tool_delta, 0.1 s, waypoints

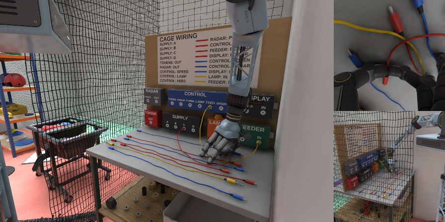R 265 381 761, -12 99 9, -90 -8 -42, 0, tips 0 -16 157, 30 105 171, 0 5 160, -30 101 174. Base. Camera 390, 0 22 98, 100 0 0

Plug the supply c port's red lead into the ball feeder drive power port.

R500499502502499500501t500505498i500498501m500493495r500504498 B500500500
